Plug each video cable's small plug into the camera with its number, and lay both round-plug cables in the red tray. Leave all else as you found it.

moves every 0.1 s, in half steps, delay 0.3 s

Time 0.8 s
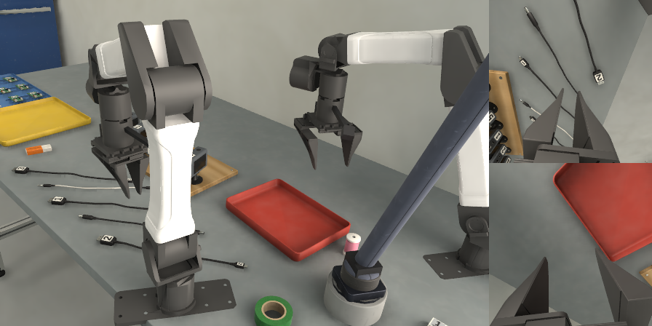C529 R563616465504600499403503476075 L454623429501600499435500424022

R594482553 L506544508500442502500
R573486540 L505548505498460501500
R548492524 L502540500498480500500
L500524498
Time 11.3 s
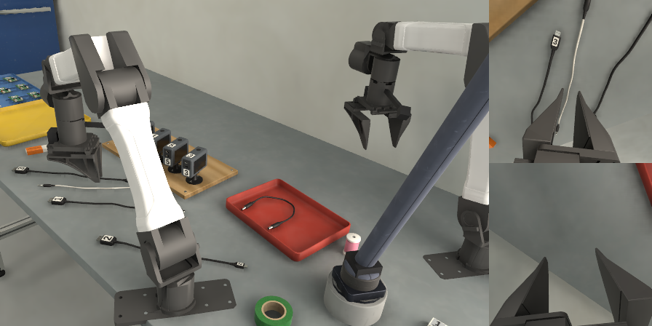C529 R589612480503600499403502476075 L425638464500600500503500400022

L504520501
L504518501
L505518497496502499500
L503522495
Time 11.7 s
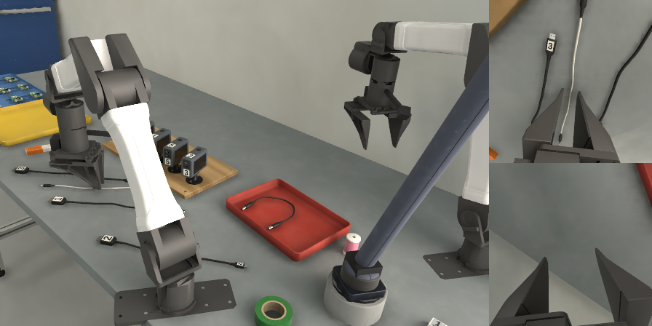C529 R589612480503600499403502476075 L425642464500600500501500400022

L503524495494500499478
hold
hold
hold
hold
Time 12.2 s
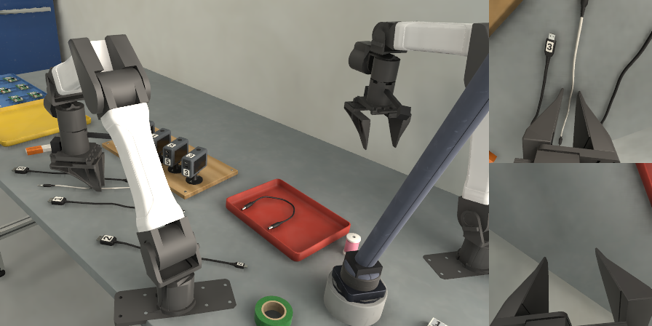C529 R589612480503600499403502476075 L425643463498600497496497400012

hold
hold
hold
hold
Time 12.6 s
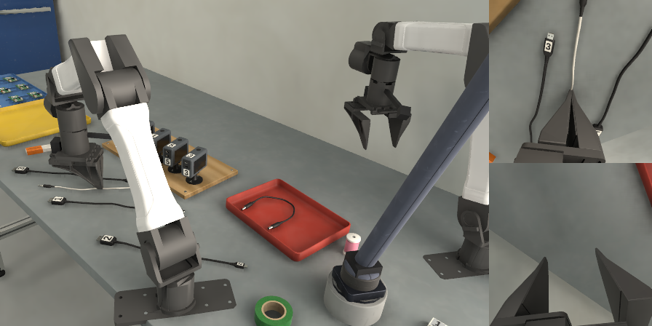C529 R589612480503600499403502476075 L425643463499600499501499400000

hold
hold
hold
hold
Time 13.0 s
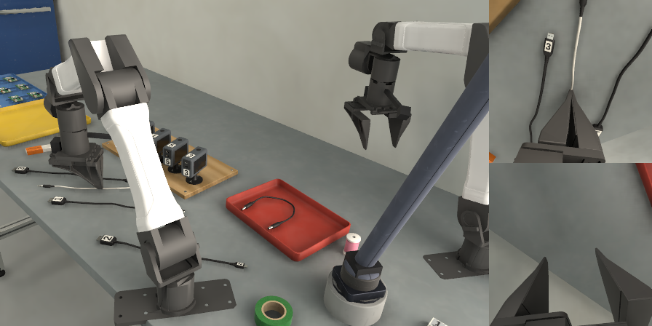C529 R589612480503600499403502476075 L425643463499600499501499400000

L503498497
L501468496498502500500
L505428497500506500500
L509394498503514503500
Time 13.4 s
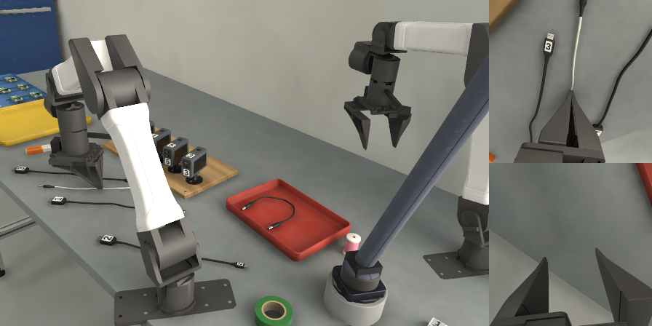C529 R589612480503600499403502476075 L425643463499600499501499400000

L517372496507522506500
L537370492507532506500
L570396484505536503500
L597426473501536502500
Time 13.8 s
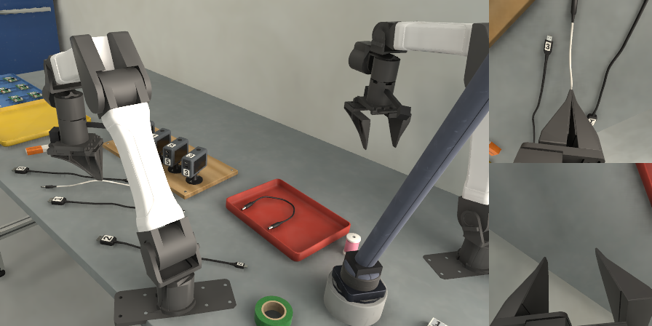C529 R589612480503600499403502476075 L427630462500600499496499400000

L615456465500532500500
L622474463498528500500
L625484458498526500500
L627488460498524500500
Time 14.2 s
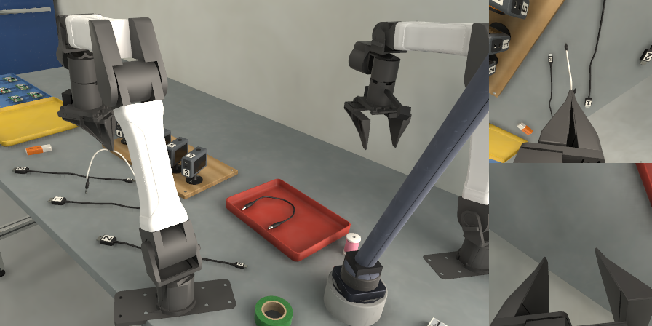C529 R589612480503600499403502476075 L440613459498600502474502404000

L625488458500524500500
L623490457500524502500
L622490453500524502500
L620490454498524501500
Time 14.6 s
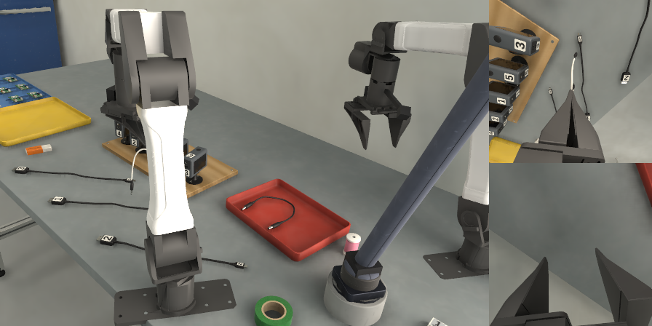C529 R589612480503600499403502476075 L464610452499600501458501409000

L620490454498524501500
L618490454498524501500
L618490452498522501500
L620492454498524501500
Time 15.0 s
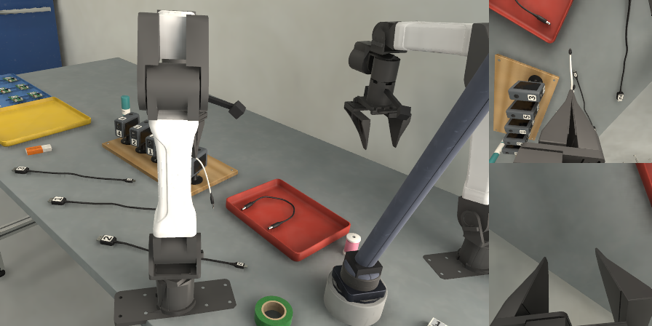C529 R589612480503600499403502476075 L488608443499600501443501418000

L617496458498522501500
L609496464500522502500
L589496472500518502500
L567496479500514500500
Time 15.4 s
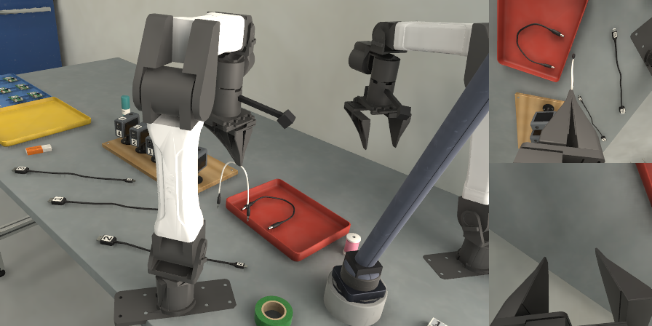C529 R589612480503600499403502476075 L511606435500600500431500428000

L536498486
L514498493
hold
hold
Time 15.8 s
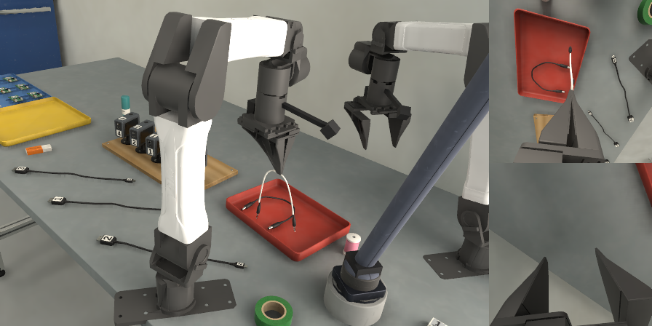C529 R589612480503600499403502476075 L527606430500600501423501436000

hold
hold
hold
hold
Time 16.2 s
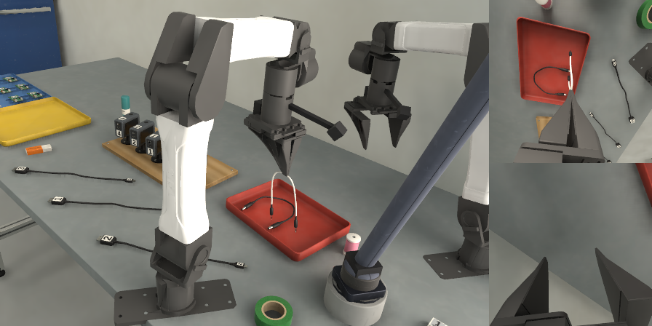C529 R589612480503600499403502476075 L527606429500600501423500436000

hold
hold
hold
hold
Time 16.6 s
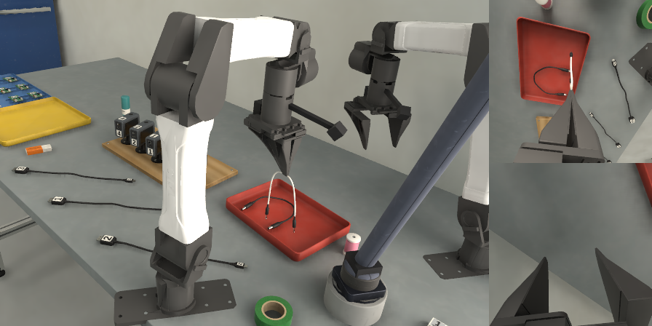C529 R589612480503600499403502476075 L527606429500600501423500436000

hold
hold
hold
hold
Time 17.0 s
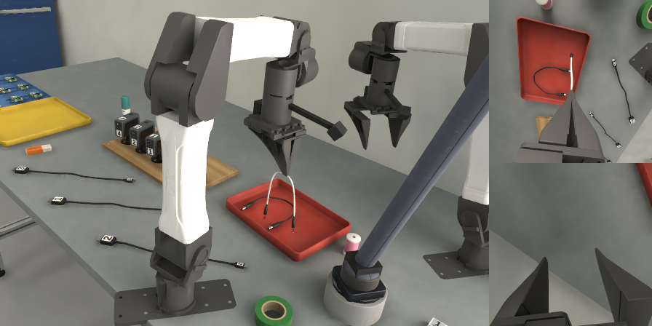C529 R589612480503600499403502476075 L527606429500600501423500436000

hold
hold
hold
hold
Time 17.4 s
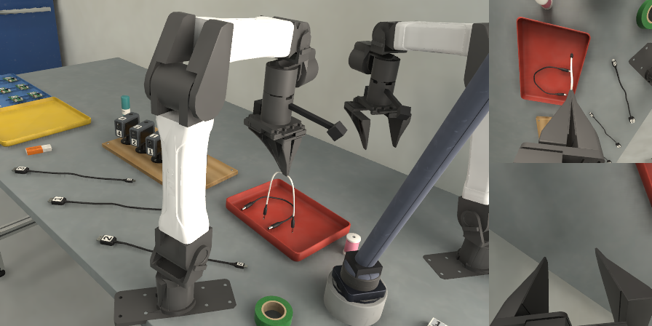C529 R589612480503600499403502476075 L527606429500600501423500436000

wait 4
L503524505
L509548512
L521564523
L534564537
L545558545
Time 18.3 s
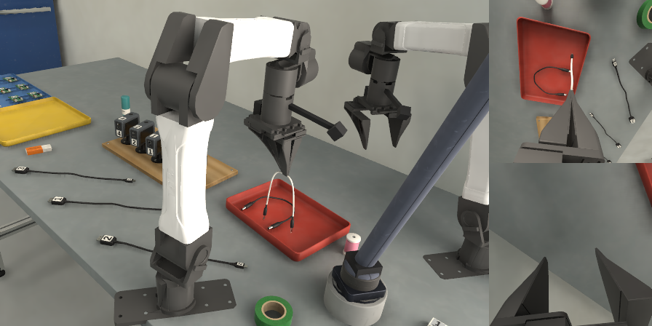C529 R589612480503600499403502476075 L528608430500600501423501436000

L551556547
L553558547
L551564545
L545572537
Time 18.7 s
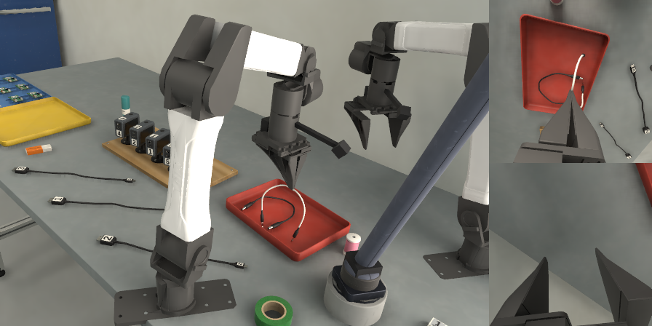C529 R589612480503600499403502476075 L535619437500600500423500436000

L536576529500500502500
L524570518
L514556510500500502522
L505534503
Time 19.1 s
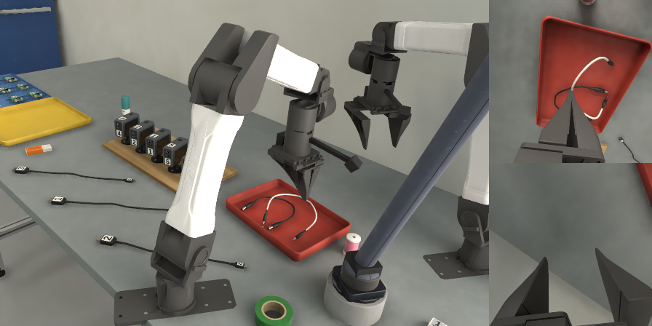C529 R589612480503600499403502476075 L544632444500600500423500436000

L502518500
hold
hold
hold
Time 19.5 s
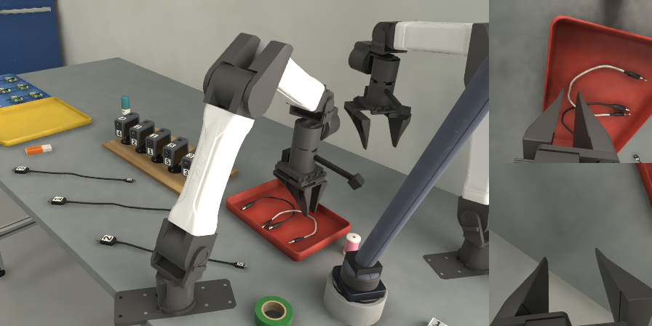C529 R589612480503600499403502476075 L547640446500600500423500436022

hold
hold
hold
hold
